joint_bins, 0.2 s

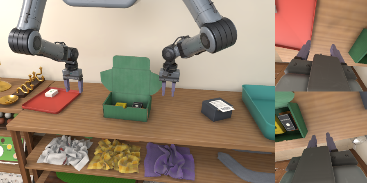R joints -46 32 -5 124 -46 -65 70, 126 -271 1023, 0 0 -100, 1 -100 0, 35. L joints -40 3 2 111 -13 -71 11, 177 255 966, 0 0 -100, -3 -100 0, 69. Torso joints 756. Base. Camera -966 -308 1544, 89 16 -43, 18 -98 1

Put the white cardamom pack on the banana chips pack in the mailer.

128 128 128 128 128 128 128 94 146 113 167 114 93 125 117 187 128 128 128 128
